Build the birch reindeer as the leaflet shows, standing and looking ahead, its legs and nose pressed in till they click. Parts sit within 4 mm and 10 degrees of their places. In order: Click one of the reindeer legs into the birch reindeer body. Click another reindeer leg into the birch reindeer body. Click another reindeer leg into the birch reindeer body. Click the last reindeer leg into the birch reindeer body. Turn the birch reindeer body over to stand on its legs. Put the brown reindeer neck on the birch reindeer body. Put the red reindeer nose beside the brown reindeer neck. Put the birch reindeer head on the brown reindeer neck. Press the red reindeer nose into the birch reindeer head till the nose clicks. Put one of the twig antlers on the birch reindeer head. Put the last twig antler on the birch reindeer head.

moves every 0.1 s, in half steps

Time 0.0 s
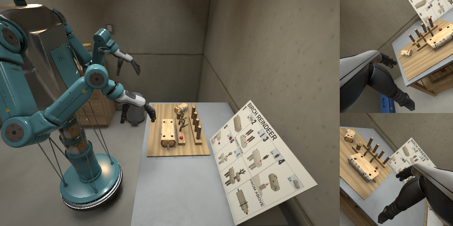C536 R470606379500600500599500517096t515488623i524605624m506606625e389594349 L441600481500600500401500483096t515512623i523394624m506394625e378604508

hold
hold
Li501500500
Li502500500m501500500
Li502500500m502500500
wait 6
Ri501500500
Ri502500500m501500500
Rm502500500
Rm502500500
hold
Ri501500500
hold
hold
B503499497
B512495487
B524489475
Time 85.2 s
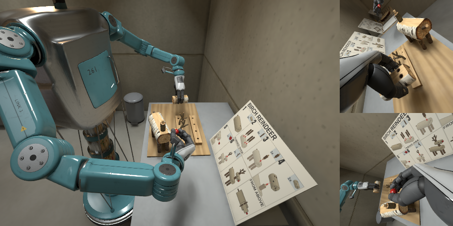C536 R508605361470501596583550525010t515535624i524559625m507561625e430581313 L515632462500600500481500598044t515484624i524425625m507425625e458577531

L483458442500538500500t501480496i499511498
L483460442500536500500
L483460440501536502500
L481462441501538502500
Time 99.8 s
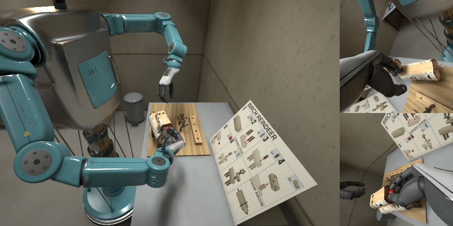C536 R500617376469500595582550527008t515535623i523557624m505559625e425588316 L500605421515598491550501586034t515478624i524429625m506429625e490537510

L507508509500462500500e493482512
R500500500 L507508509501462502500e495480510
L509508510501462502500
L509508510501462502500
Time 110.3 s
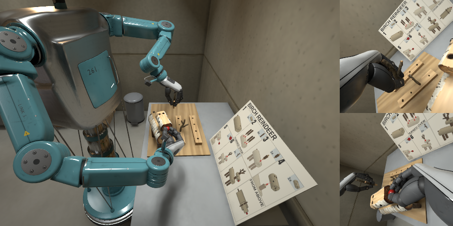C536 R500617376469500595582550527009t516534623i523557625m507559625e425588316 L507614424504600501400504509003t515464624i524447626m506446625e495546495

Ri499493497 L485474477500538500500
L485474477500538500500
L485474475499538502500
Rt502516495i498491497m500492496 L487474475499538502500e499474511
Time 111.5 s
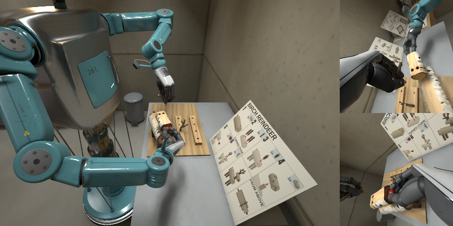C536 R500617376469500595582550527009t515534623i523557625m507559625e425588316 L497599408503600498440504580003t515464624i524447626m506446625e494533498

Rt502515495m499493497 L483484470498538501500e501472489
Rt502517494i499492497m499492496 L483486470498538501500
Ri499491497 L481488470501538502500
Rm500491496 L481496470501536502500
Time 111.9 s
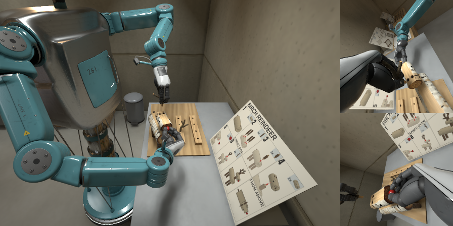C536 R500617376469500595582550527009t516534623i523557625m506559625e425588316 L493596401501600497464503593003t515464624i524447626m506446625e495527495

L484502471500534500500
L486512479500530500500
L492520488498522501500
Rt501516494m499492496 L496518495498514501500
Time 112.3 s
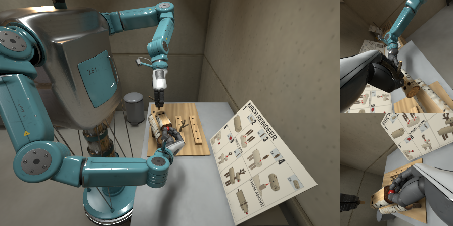C536 R500617376469500595582550527009t516534623i524557625m507559625e425588316 L490598397501600496485504599003t515464624i524447626m506446625e495526490

L500510500
Rt501515495i498493497
hold
hold
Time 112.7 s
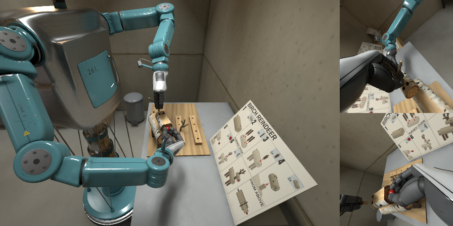C536 R500617376469500595582550527009t515534623i523557625m506559625e425588316 L490600396500600496487504599003t515464624i524447626m506446625e495527490

L500508500
Ri499492497 L500516500501500502500
L500518500
L500512500
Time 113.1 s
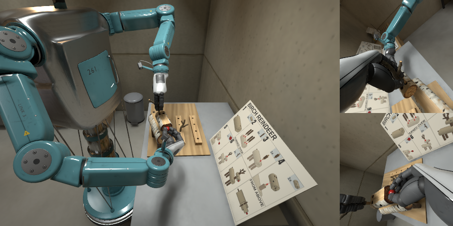C536 R500617376469500595582550527009t515534623i523557625m506559625e425588316 L490602397500600496487504599003t515464624i524447626m506446625e496529490

L500510500
L500508500
L500506500
hold
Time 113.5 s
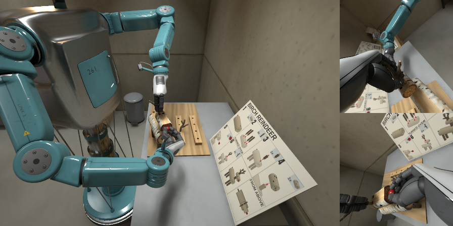C536 R500616376469500595582550527009t515534623i524557624m506559625e425588316 L490603396500600496487504599003t515464624i524447626m506446625e496530489

hold
L500498500
Rt502517494i498492497 L501494502
Rt502516495 L502498501
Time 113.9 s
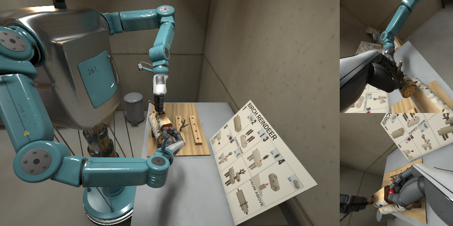C536 R500617376469500595582550527009t515534623i523557625m506559625e425588316 L490603397500600496487504599003t515464624i524447626m506446625e496529490

L504502499499500498500
L502508499
L500508500
L500506500
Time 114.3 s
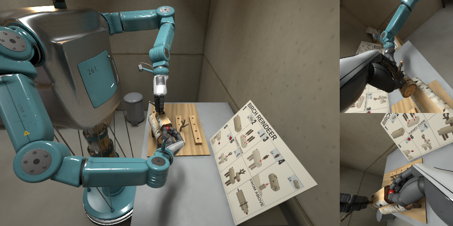C536 R500617376469500595582550527009t515534624i523557625m506559625e425588316 L490604396500600496487504599003t515464624i524447626m506446625e496530490

Rt502514495i498493497m500493497
hold
hold
L501506502
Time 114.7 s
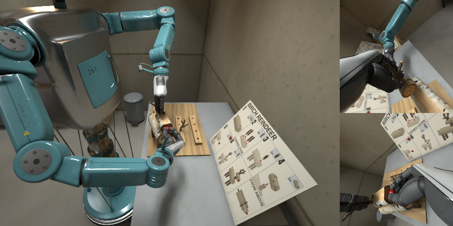C536 R500617376469500595582550527009t515534624i523557624m506559625e425588316 L490604396500600496487504599003t515464624i524447626m506446625e496531489

Rt502515494i499492497 L501510502
L501514502e501504496
L502512499498500501500
Rt502517494i498491497m500492496 L502508499
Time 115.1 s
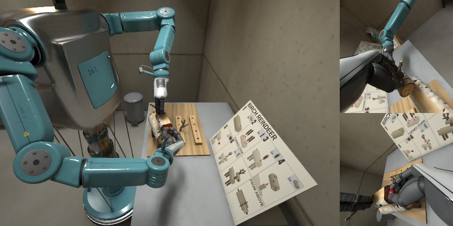C536 R500617376469500595582550527009t515534623i523557624m506559625e425589316 L491607396500600495487505599003t515464624i524447626m506446625e496532489

Rt502518493i498490496m500491496
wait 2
R500500500i499491496m499492496 Lt502492498i499505498m500502499
Lt501497500i500502500m500501500
Lt500501500i500499500m500499500
Lt500501500i499499500m500498500
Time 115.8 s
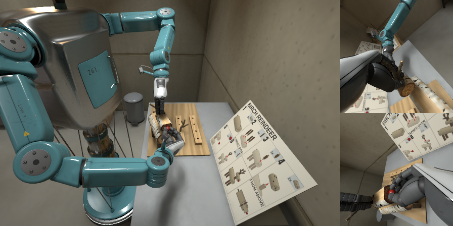C536 R500616376469500595582550527008t516535623i524557624m506559625e425588316 L491607397500600495488505599004t515465625i525446626m506445625e496532489

Lt500502500i499498500m500498500
Lt500502500i500498500m500497500
Lt500505500i500492500m500493500
Rt501518493m500491495 Lt500507500i500488499m500491500
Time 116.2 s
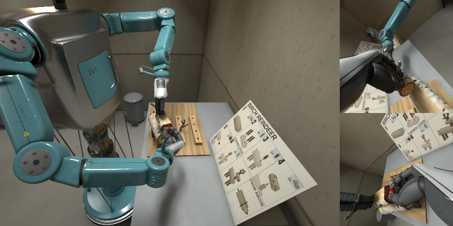C536 R500617376469500595582550527008t516535623i524557624m506559625e425589316 L491607397500600495487505599012t515468624i524442626m506441625e496532489

Lt500504500i500491500
hold
Li500499500
hold
Rt502519493i497490496m499490496 L498498501
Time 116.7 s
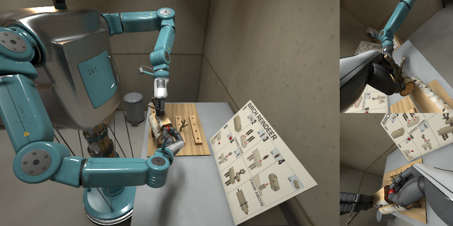C536 R500617376469500595582550527008t515535623i524557624m507560625e425588316 L491607397500600495487505599023t515472624i524434626m506434625e496532489

L489488497502492501500
L477476492504484501500
L469470488504480501500
L469468488504478499500
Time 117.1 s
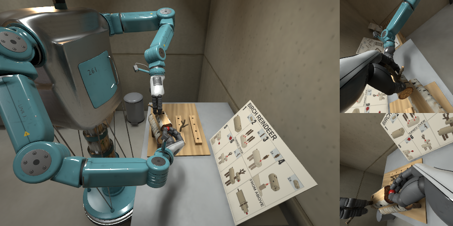C536 R500617376469500595582550527008t515535623i523557624m506559625e425588316 L487603395500600497478502598024t515472625i524434625m506434625e496532488

L474470489504480499500
Rt502518494i499491497 L479476491504484501500
L486486496
hold
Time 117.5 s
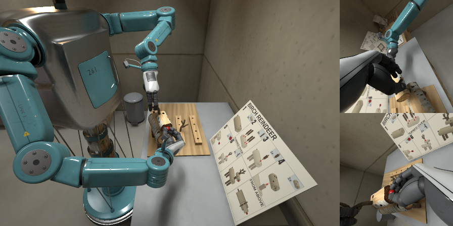C536 R500617376469500595582550527008t515535623i523557625m506560625e425588316 L482598394500600500467500595024t515472625i524434625m506434625e496530484

Rt502516494
Rt502515494m500491496
Rt502514495i498492497m500492496
Rt502513495 Lt500494500i500505500m500504500
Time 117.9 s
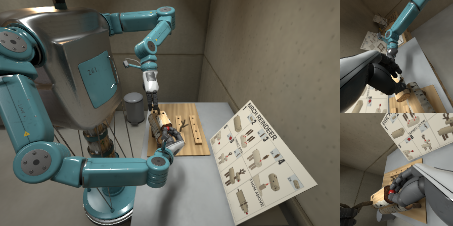C536 R500617376469500595582550527009t515534623i523557625m507560625e425588316 L482598394500600500468500595024t515472625i524434625m506434625e496530484

Rt502514495
Lt500495500i500506500m500504500
Rt502516494 Lt500499500i500501500m501500500
Lt501495498i499503499m500502499
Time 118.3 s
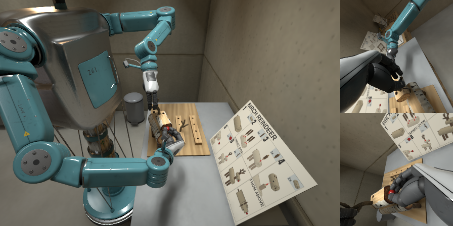C536 R500617376469500595582550527009t515534623i523557625m507559625e425588316 L482598394500600500468500595013t515467625i524439626m506438625e496530484

Lt500498500i500502500m500502500
Rt502517494i499491497m499491496 Lt500498500i500502500m500501500
Lt500496499i500502499m500501499
Lt500501500i500501500m500501500
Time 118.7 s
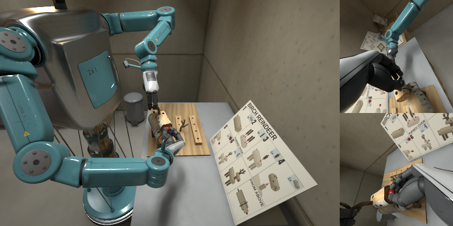C536 R500617376469500595582550527009t515534623i523556625m507559625e425588316 L482598394500600500468500595007t515463624i524442625m507440624e496530484

Li500499501m500501501
Lt500502501i500499501m500498501
Rt502516494m499492496 Lm500501501
Lm500501500
Rt502515495i498493497 Lt500503500i500497500m500499500
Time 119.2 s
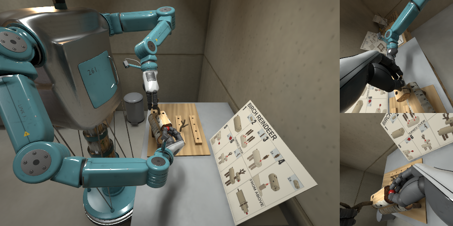C536 R500617376469500595582550527008t515534623i523556625m506559625e425588316 L482598394500600500468500595009t515465624i524441626m507441625e496530484

Lt500509500i500492500m500492500
Lt500512500i500488500m500488500
hold
Rt502516494i499492497
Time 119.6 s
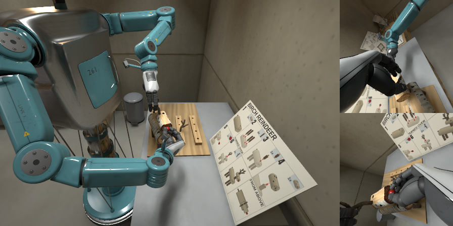C536 R500617376469500595582550527009t515534623i523557625m506559625e425588316 L482598394500600500468500595032t515476624i524429626m507429625e496530484

Lt500502500
hold
hold
Rt502517494i498491496m500491496 L500496500
